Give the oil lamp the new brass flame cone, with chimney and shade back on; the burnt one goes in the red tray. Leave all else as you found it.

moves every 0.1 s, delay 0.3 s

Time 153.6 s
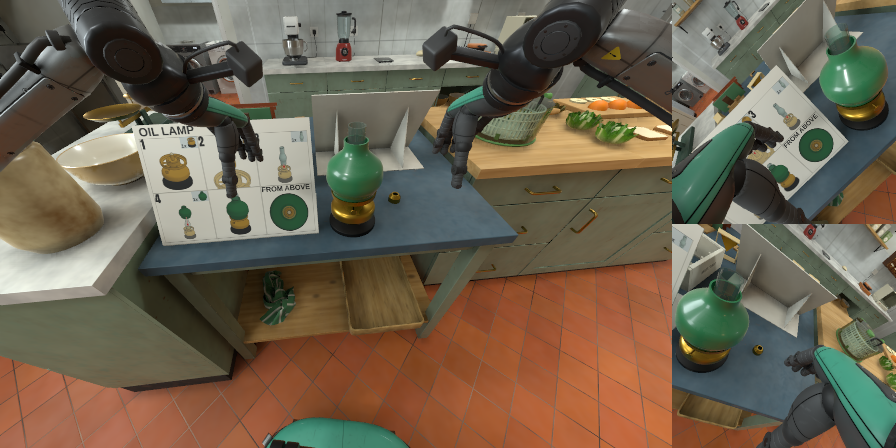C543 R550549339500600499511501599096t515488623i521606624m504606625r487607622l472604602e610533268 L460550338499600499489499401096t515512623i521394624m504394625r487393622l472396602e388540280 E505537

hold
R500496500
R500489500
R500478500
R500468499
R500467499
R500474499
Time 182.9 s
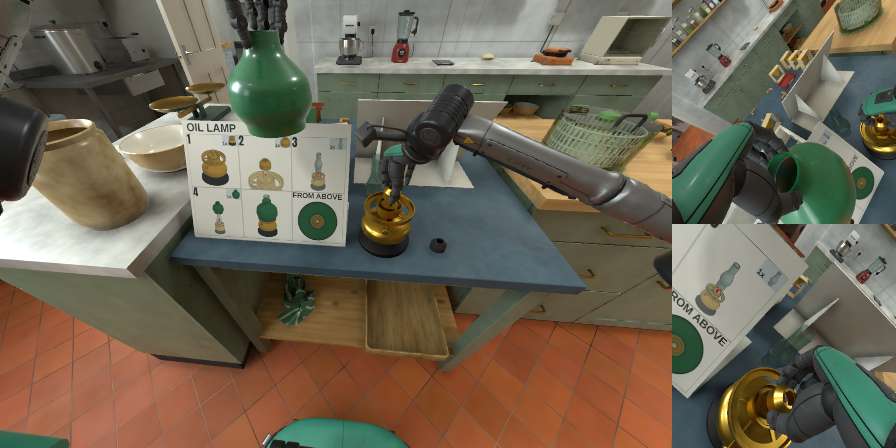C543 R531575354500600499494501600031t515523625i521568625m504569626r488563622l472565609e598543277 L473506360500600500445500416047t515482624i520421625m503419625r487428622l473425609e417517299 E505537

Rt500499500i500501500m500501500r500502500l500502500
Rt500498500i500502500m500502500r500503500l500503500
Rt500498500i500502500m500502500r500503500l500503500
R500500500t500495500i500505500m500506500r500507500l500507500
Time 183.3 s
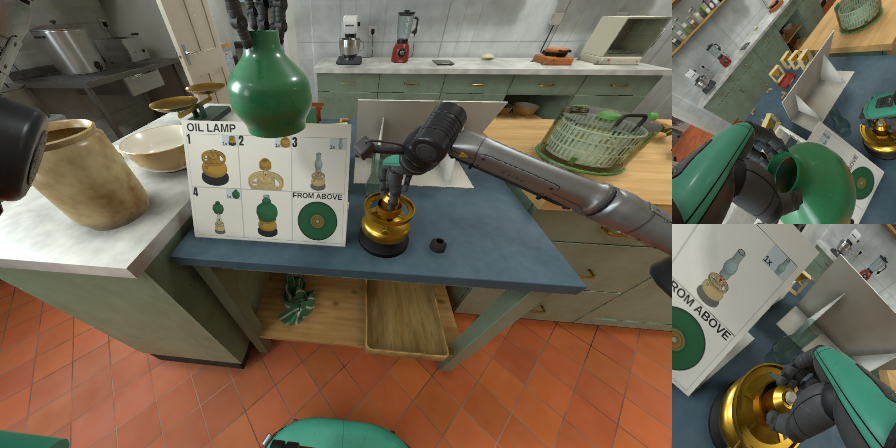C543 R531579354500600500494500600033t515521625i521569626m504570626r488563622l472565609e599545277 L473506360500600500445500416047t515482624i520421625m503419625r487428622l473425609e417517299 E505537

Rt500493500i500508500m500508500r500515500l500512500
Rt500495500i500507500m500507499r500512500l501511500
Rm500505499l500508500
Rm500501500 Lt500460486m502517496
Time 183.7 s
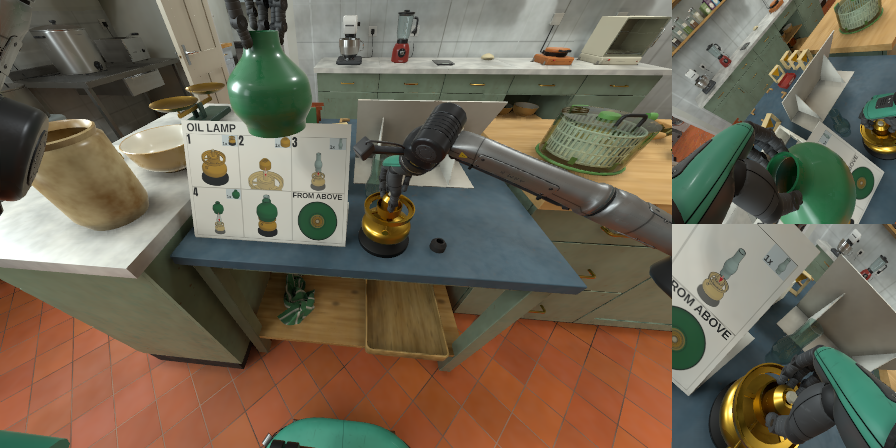C543 R531580354500600500494500600039t515519625i521572625m504573626r488567622l472570609e599545277 L473506360500600500445500416047t515482624i520421625m503419625r487428622l473425609e417517299 E505537

R500499499t500500499m500499500l500501500
R500494499t500499500i500502500m501500500r500502500l500501500
R500487499 Lt503460486r501504499
R500474500i500501500m500501500r500501500
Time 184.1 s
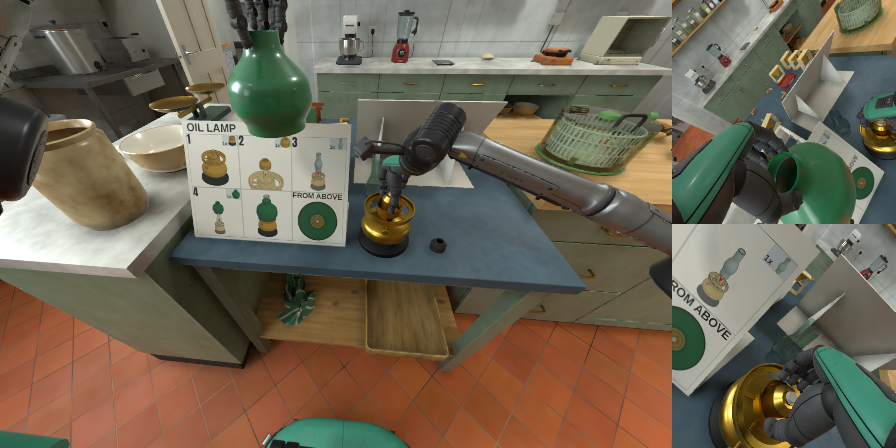C543 R531580354500600500494500600051t515514625i521579625m504581625r488579622l472582609e599545277 L473506360500600500445500416047t515482624i520421625m504419625r487428622l473425609e417517299 E505537

R500462501
R499457509501501500500
R499461519500503500500
R498472534500506500500
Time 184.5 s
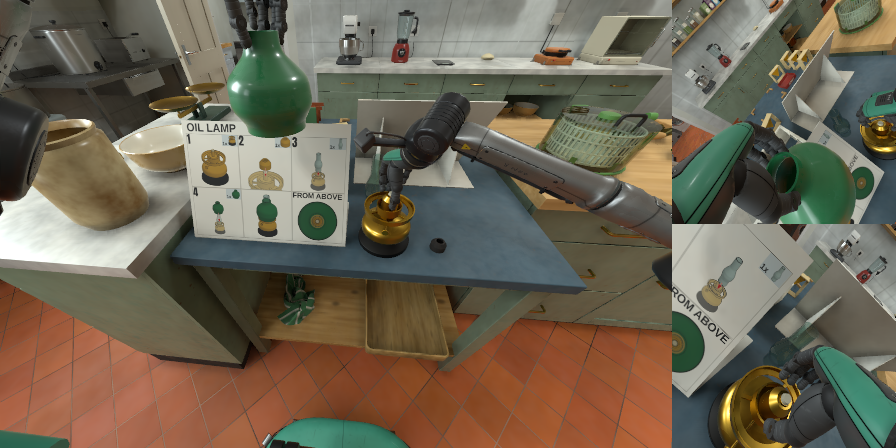C543 R531575354500600500494500600053t515513625i521580625m504581625r488581622l472583609e598543277 L473506360500600500445500416047t513482624i521421625m505419626r487427622l473425609e417517299 E505537

R498484547500508500500
R497492554501509500500
R497495555501509500500 Lt505460486
R498501547502508499500
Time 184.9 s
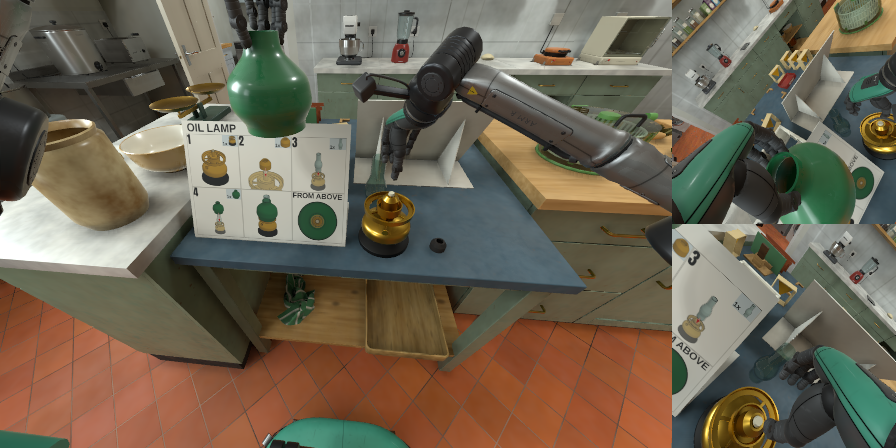C543 R531560362500600500498500600053t515513625i521580625m504581625r488581622l472583609e592536283 L473505360500600500445500416047t513482624i521421625m505419626r487427622l473425609e417517299 E505537

R499508536502507499500
R500513522
R500514511
R501511503501501500500
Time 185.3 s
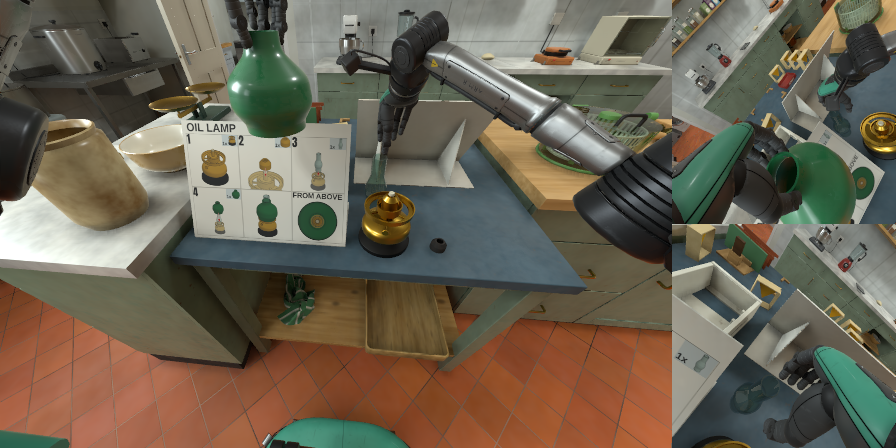C543 R530558383500600499510502599053t515513625i521580625m504581625r488581622l472583609e575530290 L473506360500600500446500416047t515482624i521421625m505419626r487428622l473425609e418517299 E505537

hold
hold
hold
R499505500
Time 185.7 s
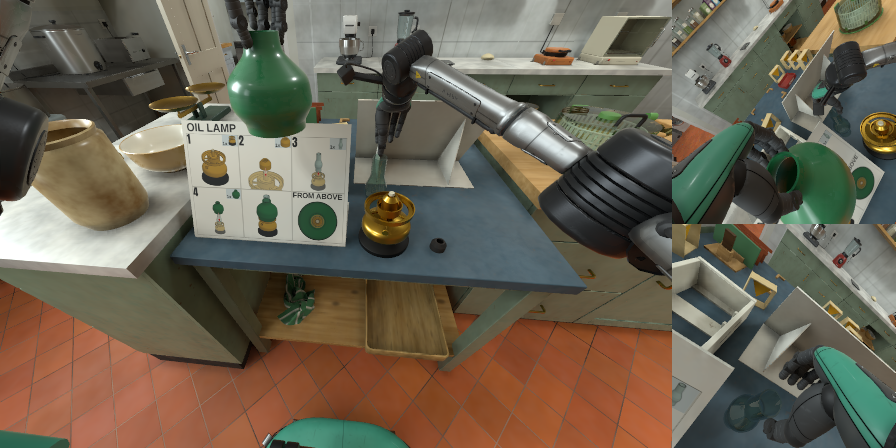C543 R530563389500600499514501599053t515513625i521580625m504581625r488581622l472583609e568531292 L473506360500600500445500416047t515482624i521421625m505419626r487428622l473425609e417517299 E505537

R499511499
R499520499
R499527499
R499532499
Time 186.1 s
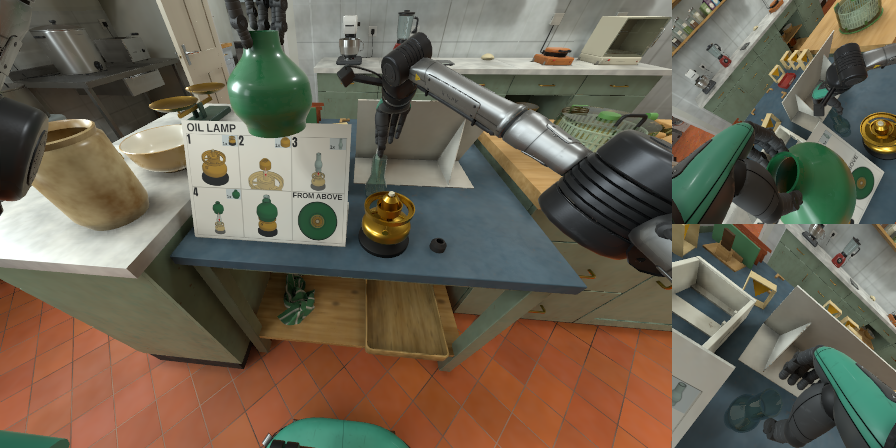C543 R530564389500600500514500599053t515513625i521580625m504581625r488581622l472583609e569532292 L473506360500600500445500416047t515482624i521421625m505419626r487428622l473425609e418517299 E505537

R499530499t500503500i500497500m500497500r500497500l500498500
R500523500t500505500i500495500m500495500r500495500l500495500
R500515500t500505500i500495500m500495500r500495500
R500507499t500505500i500495500m500495500r500495500l500495500
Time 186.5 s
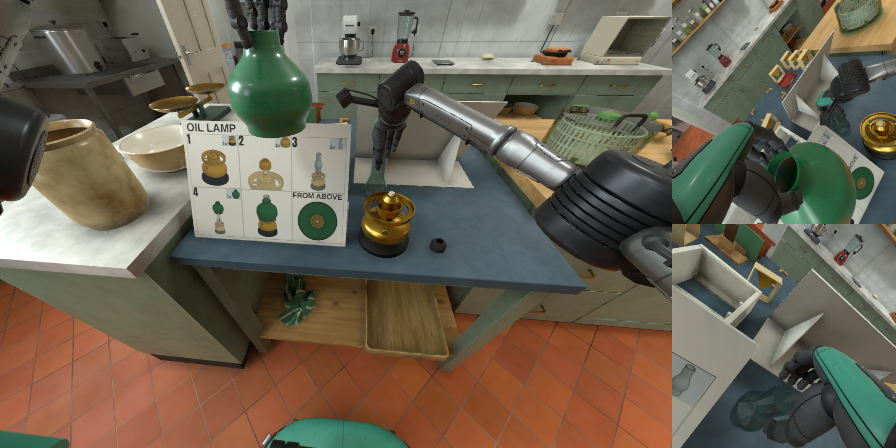C543 R529574389500600500514500599053t515513625i521580625m504581625r488581622l472583609e570536292 L473506360500600500445500416047t515482624i521421625m505419626r487428622l473425609e417517299 E505537

Rt500505500i500495500m500495500r500494500l500495500
R500500499t500505500i500495500m500495500r500494500l500495500
Rt500505500i500494500m500495500r500494500l500495500
Rt500501500i500494500m500500499r500494500l500495500
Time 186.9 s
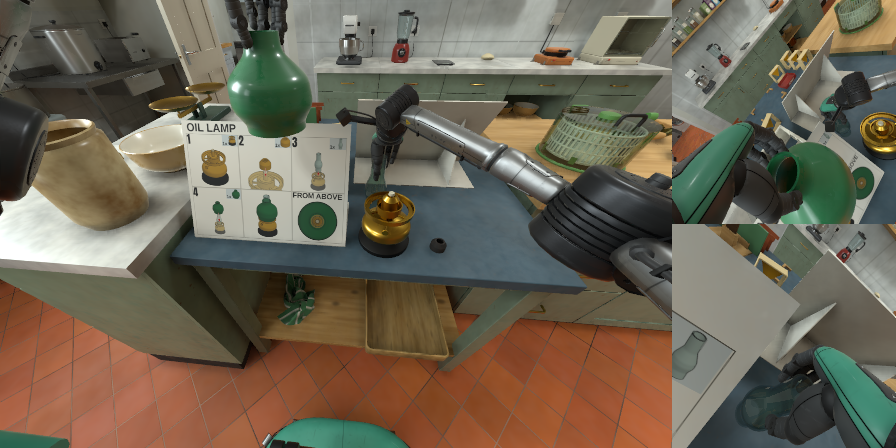C543 R529582389500600500514500599042t515518625i521575626m504575625r488575622l472577609e570540291 L473506360500600500445500416047t515482624i521421625m505419626r487428622l473425609e417517299 E505537

Rt500507498i500497499m500498499l500495500
R500499500t501518496i500493498m500496499
R500493500t502523494i499491497m500494499
R500484499t501520494i499490497m500493498
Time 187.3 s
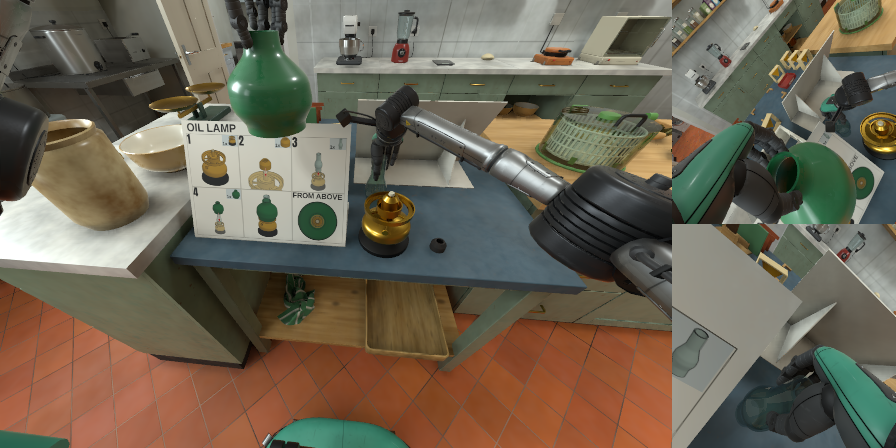C543 R529582389500600500514500599035t515521625i521569626m504571625r488567622l472571609e570540291 L473506360500600500445500416047t515482624i521421625m505419626r487428622l473425609e417517299 E505537

R500468499t501521494i499487497m501491497r500499500l501499500
R501454498t501518495i500487497
R500445494500499500500t501521494i499486496m501490497
R500443489500498500500t501524493i499485496m500489497e502480499
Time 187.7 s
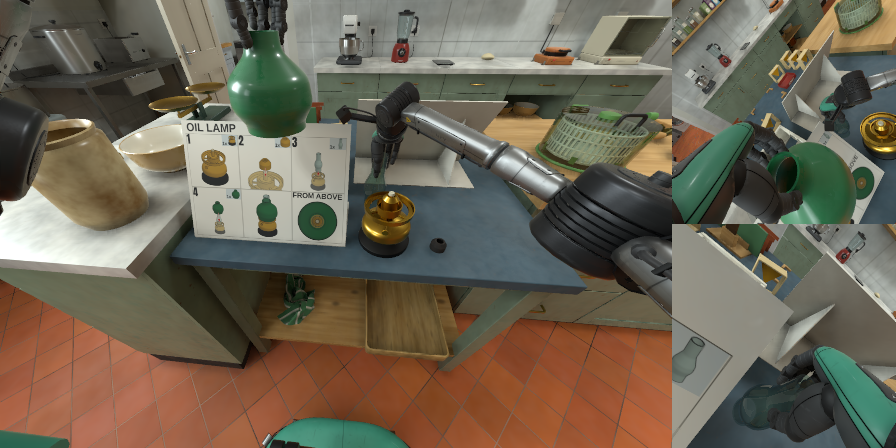C543 R529579389500600500514500599032t516525624i521570625m504573626r488565622l472567609e570538291 L473506360500600500445500416047t515482624i521421625m505419626r487428622l473425609e417517298 E505537

R501444480500497500500t502527492i499484496e510482497
R502448472500496500500
R504455462500494500500t502527491
R504462455499492500500i499484495
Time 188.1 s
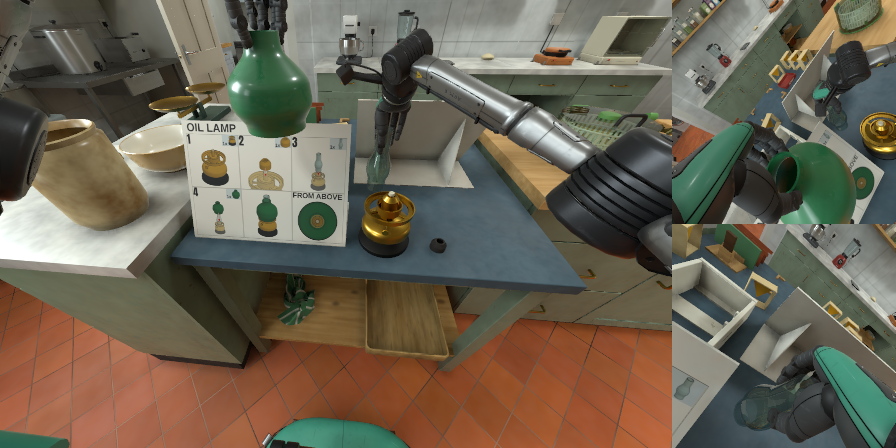C543 R529560387500600500513500599031t516525624i521569625m504572625r488564622l473566609e570530292 L473506360500600500445500416047t515482624i521421625m505419626r487428622l473425609e418517299 E505537

R505469450499492500500
R504476449499492500500
R503487456499493500500
R502497467499494500500
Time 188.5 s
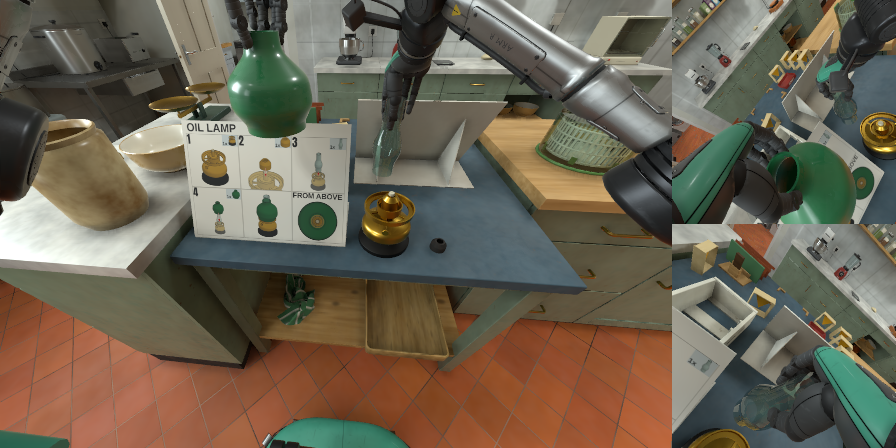C543 R530541373500600501505499600031t516525624i521569626m503572626r488564622l473566609e580525288 L473506360500600500445500416047t515482624i521421625m505419626r487428622l473425609e417517299 E505537

R502507481
R501512491
R500510497
R500503499499499500500
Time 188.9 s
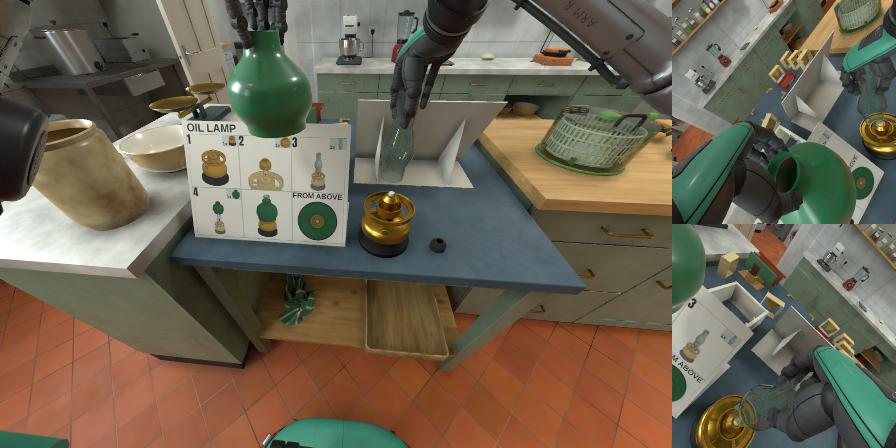C543 R531534356500600501495499600031t516525624i521569625m503572626r488564622l473566609e591525283 L473506360500600500445500416047t515482624i521421625m505419626r487428622l473425609e417517299 E505537

hold
Rt501526491m501488496
R499500499 Lm500517495r501502499
R498504499501500498500
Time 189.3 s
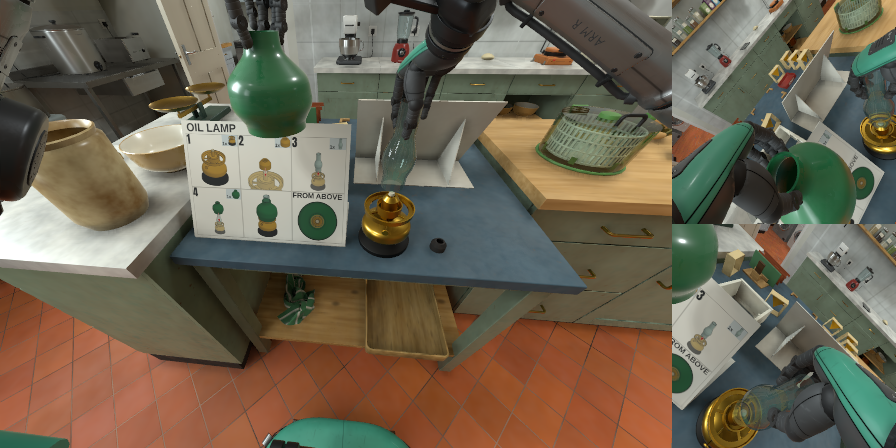C543 R531538353500600500494500600031t516525624i521569625m503572626r488564622l473566609e593527281 L473506360500600500445500416047t515482624i521421625m505419626r487428622l473425609e417517299 E505537

R498510498501500497500
R498519498501500497500 Lr501504499
R499525499
R499523499500500499500
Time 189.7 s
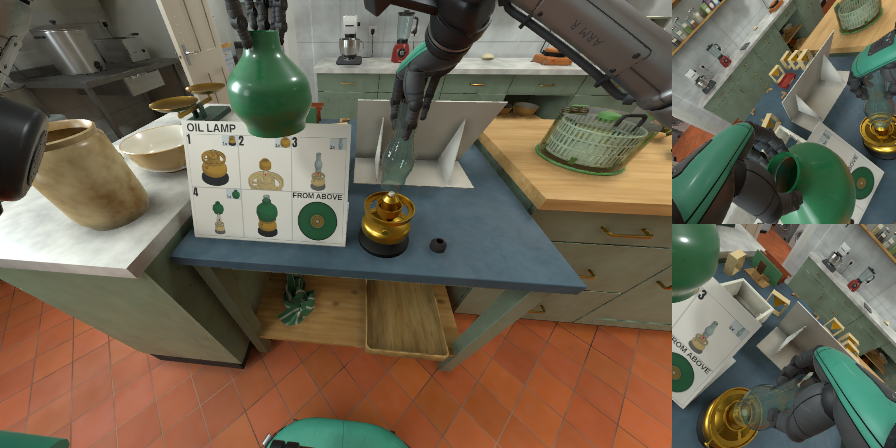C543 R531539353501600500494500600031t516525624i521569625m503572626r488564622l473566609e593527282 L473506360500600500445500416047t515482624i520421625m504419625r487428621l473425609e417517299 E505537

R500515499
R500507499
hold
hold
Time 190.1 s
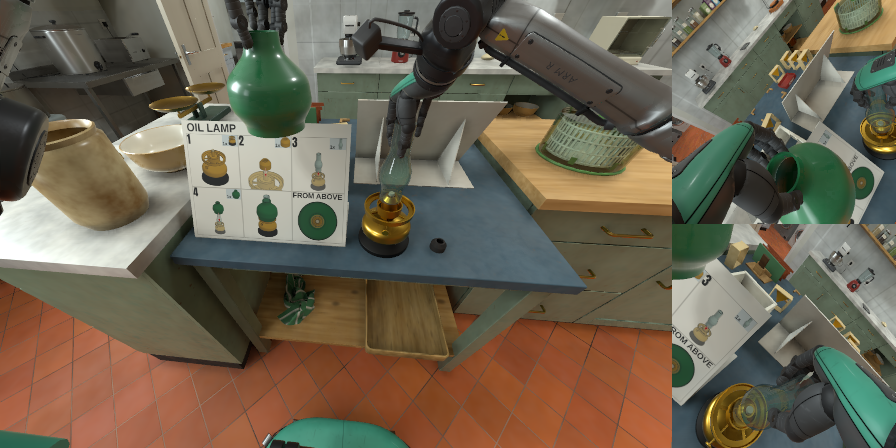C543 R531547353504600501494499600031t516525624i521569625m503572626r488564622l473566609e594530281 L473506360500600500445500416047t516483624i520421625m504420625r488428621l473425609e417517299 E505537

R501500500
hold
R501501500
R500501500
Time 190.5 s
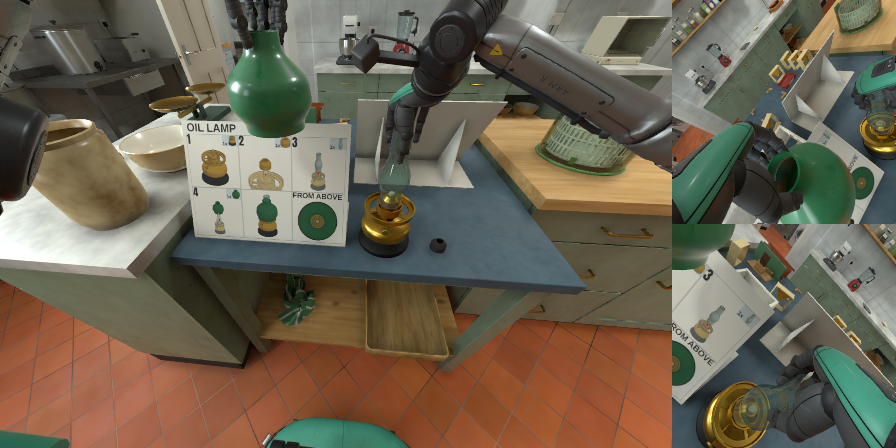C543 R531549353504600501494499600031t516525624i521569625m503572626r488564622l473566609e595531281 L473506360500600500445500416047t516483624i520421625m504420625r488428621l473425609e417517299 E505537

R500504500
R500506499
R500507499
R500506499
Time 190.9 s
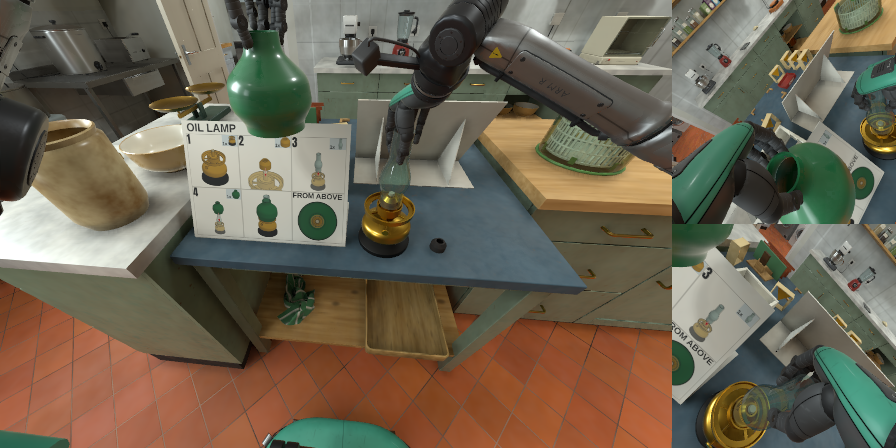C543 R531550353504600501494499600031t516525624i521569625m503572626r488564622l473566609e595531281 L473506360500600500445500416047t516483624i520421625m504420625r488428621l473425609e417517299 E505537

R500504499
R500501499
hold
Lt501460486r501503500
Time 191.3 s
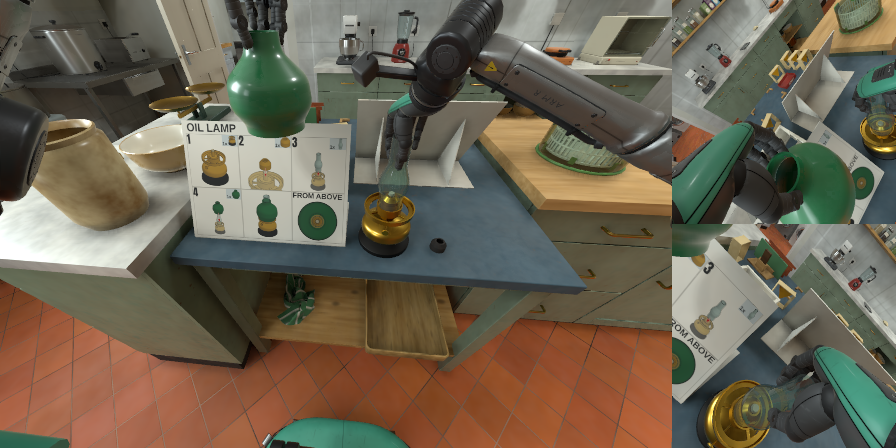C543 R531553353504600501494499600031t516525624i521569625m503572626r488564622l473566609e596533280 L473506360500600500445500416047t516483624i520421625m504420625r488428621l473425609e417517299 E505537

Rt500520495i499488497m501491497
R500500500t500507499i500496499m500497499
R500502500t500499500i500501500m500501500r500501500 Lr501501500
R500502499r500502500l500502500
Rt500499500i500502500m500502500r500503500l500503500
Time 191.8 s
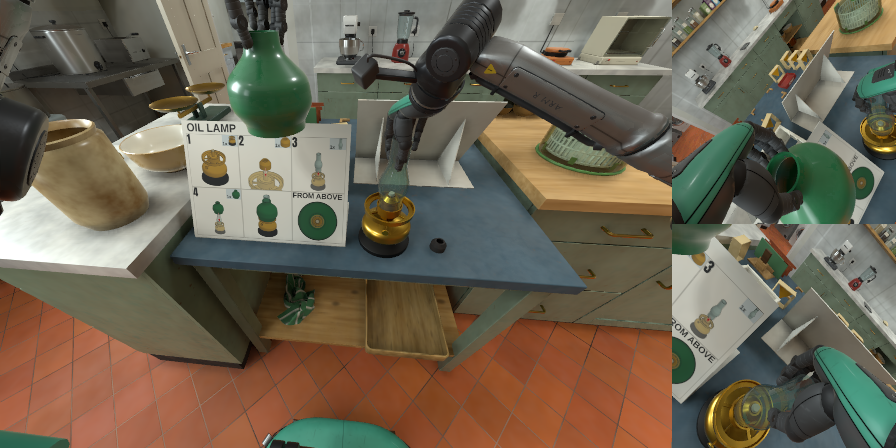C543 R531554353504600501494499600031t515525624i521569625m504572626r488564622l473566609e596533280 L473506360500600500445500416047t515483624i520421625m504419625r488428622l473425609e417517299 E505537

Rt500498500i500502500m500502500r500503500l500504500
R500499499t500494500i500505500m500505500r500507500l500507500
R500494499t500490500i500509500m500508500r500512500l500514500
R500486499t500492500i500507500m500505500r500512500 L501498499
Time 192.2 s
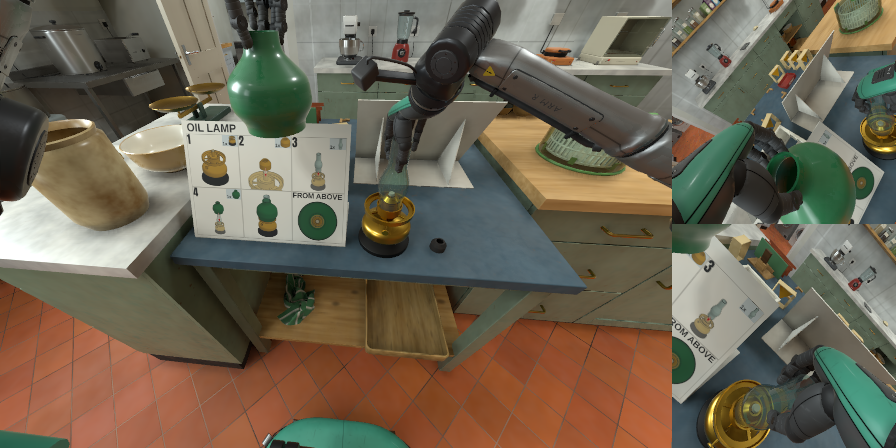C543 R531554353504600501494499600035t515523624i521571626m503574626r488566622l473568609e596533280 L473506360500600500445500416047t515483624i520421625m504419625r488428622l473425609e417517299 E505537

R500472500t500496500m501501500 L506498498
R500460500 L513498497500501500500
R503454498500501500500 L526497496500502500500
R508455495 L537497495501504500500
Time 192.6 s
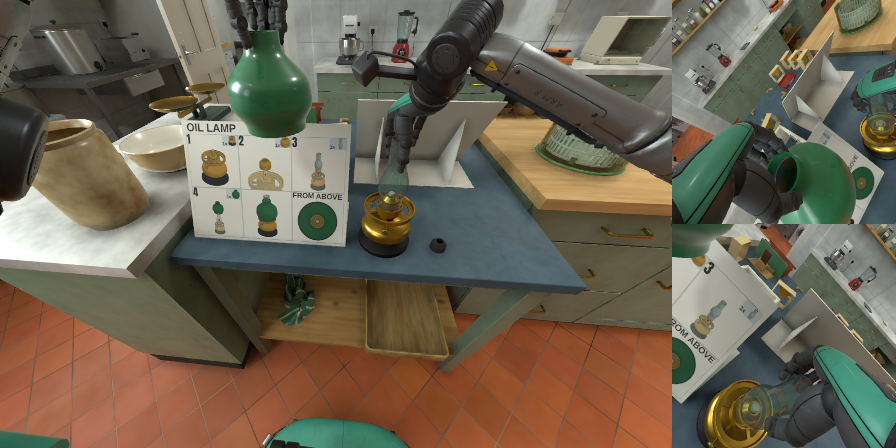C543 R531553353504600501494500600050t515515625i521579626m503581626r488576622l473580610e595532281 L473506360500600500445500416047t515483624i520421625m504419625r488428622l473425609e417517299 E505537

R518464490500503500500e505488495 L548497494501505500500
R530476485500505501500e516497489 L554496493501505500500
R541487480500507501500 L556496492500505500500
R548493476500507501500 L556497492500506500500
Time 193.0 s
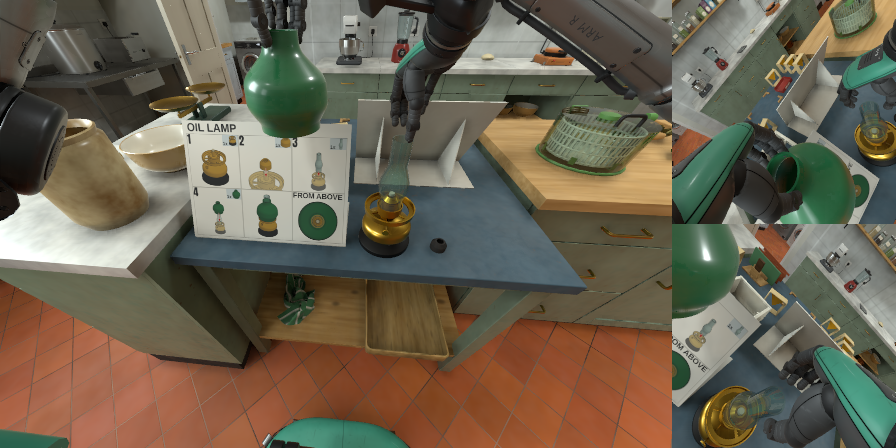C543 R532535353504600501494499600053t515513625i521580626m504581626r488581622l473583609e593524282 L482505359500600500443500418047t515483624i520421625m504419625r488428622l473425609e423516300 E505537

R550496474499507501500 L555496493501506499500
R550496474499508501500 L554496493501505499500
R550496474499508501500 L552499493500505499500
R550496474500507501500 L548503493500505499500
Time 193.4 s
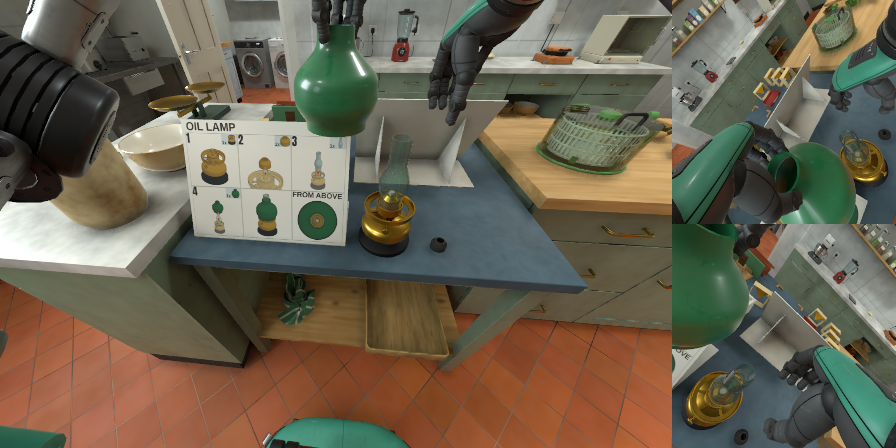C543 R547528345503600501503499600053t515513625i521580626m504580626r488581622l473583609e602523274 L504504356500600500437500422047t515482624i520421625m504419625r488428622l473425609e437512302 E505537

R550496475500507501500 L537516495e518502499
R549496475499508501500 L524527497501502500500e503513504
R545496477499507501500 L510541499
R539497480499506500500 L502550500
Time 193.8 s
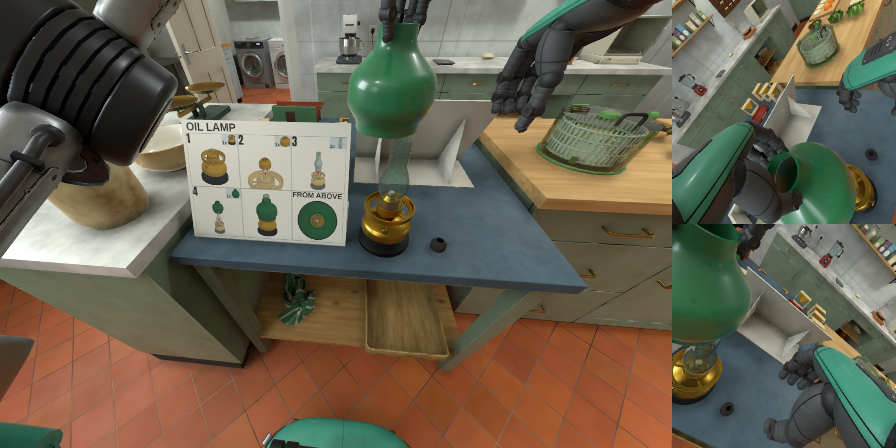C543 R567526334501600501514499599053t515513625i521580626m504580626r488581622l473583609e614526261 L526504353501600499431500427047t515482624i520421625m504419625r488428622l473425609e453509301 E505537

R528497486500505500500 L499553500500500499500
R518498490 L499551500
R509499495 L499545499
L499536499
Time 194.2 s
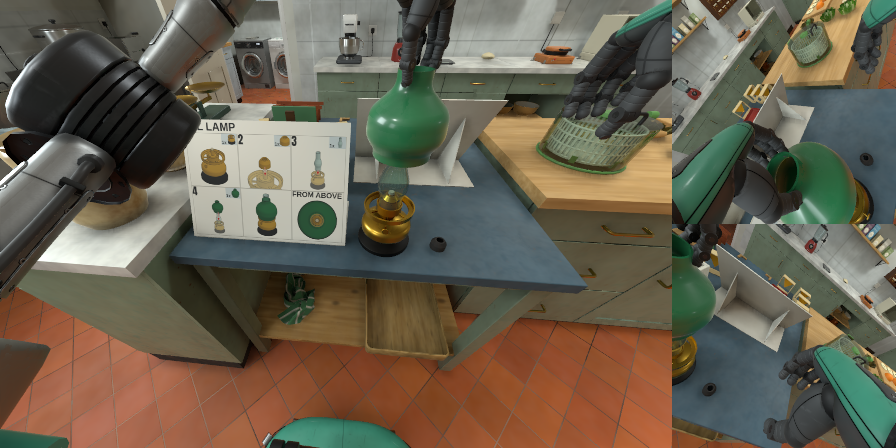C543 R584525325500600500522500597053t515513625i521580626m504580626r488581622l473583609e622527246 L532517352501600500430501429047t515482624i520421625m504419625r488428622l473425609e451518304 E505537

L500528499
L500523500
L500517500
L499513499
